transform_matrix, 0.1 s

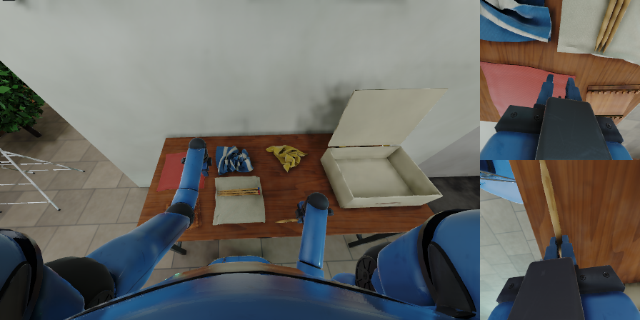R 331 -314 56, 0 0 -100, 100 5 0, 11. L 602 169 102, 0 0 -100, -100 0 -1, 27. Base. Camera 104 -3 874, 60 -2 -80, -4 -100 0
right matrix: -0.049 0.999 0.005 0.331 0.999 0.049 -0.001 -0.314 -0.001 0.005 -1.000 0.056; gripper: 0.011
left matrix: -0.003 -1.000 0.005 0.602 -1.000 0.003 -0.004 0.169 0.004 -0.005 -1.000 0.102; gripper: 0.027
base: 0.000 0.000 0.000

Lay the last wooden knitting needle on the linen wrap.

right matrix: -0.050 0.999 0.003 0.351 0.999 0.050 0.002 -0.283 0.002 0.003 -1.000 0.066; gripper: 0.008
left matrix: -0.003 -1.000 0.005 0.602 -1.000 0.002 -0.004 0.169 0.004 -0.005 -1.000 0.102
